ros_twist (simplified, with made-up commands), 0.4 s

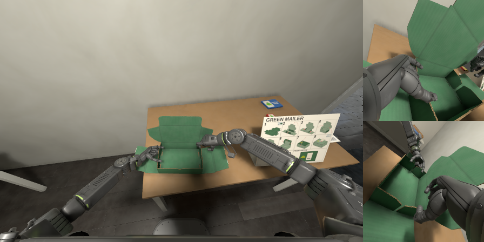R 473 -121 121, 10 18 -98, 22 95 20, 23, tips 14 14 91, 14 63 92, 6 37 61, -9 34 54, -18 34 48. L 466 118 72, -3 -96 -29, -100 2 3, 49, tips 14 3 104, 13 -82 105, 5 -36 63, -8 -34 55, -18 -33 50. Base. Head 0 47. Camera 131 0 709, 68 0 -73, 0 -100 0

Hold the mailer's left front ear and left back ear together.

right_twist: {linear: {x: -0.048, y: -0.078, z: 0.057}, angular: {x: 0.25, y: 0.01, z: -0.29}}
right_gripper: {position: 0.022}
right_thumb: {thumb_x: 0.000, thumb_y: 0.000, thumb_z: 0.000}
right_index: {index_x: 0.000, index_y: 0.000, index_z: 0.000}
right_middle: {middle_x: 0.000, middle_y: 0.000, middle_z: 0.000}
right_ring: {ring_x: 0.000, ring_y: 0.001, ring_z: 0.003}
right_little: {little_x: 0.000, little_y: 0.000, little_z: 0.000}
left_twist: {linear: {x: -0.001, y: -0.001, z: 0.001}, angular: {x: 0.00, y: 0.00, z: 0.00}}
left_gripper: {position: 0.046}
left_thumb: {thumb_x: 0.003, thumb_y: -0.006, thumb_z: 0.000}
left_index: {index_x: -0.002, index_y: 0.003, index_z: -0.002}
left_middle: {middle_x: -0.002, middle_y: 0.000, middle_z: 0.002}
left_ring: {ring_x: 0.000, ring_y: 0.000, ring_z: 0.000}
left_little: {little_x: 0.000, little_y: 0.000, little_z: 0.000}
cmd_vel: {linear: {x: 0.000, y: 0.000}, angular: {z: 0.000}}
head: {pan: 0.00, tilt: 0.00}
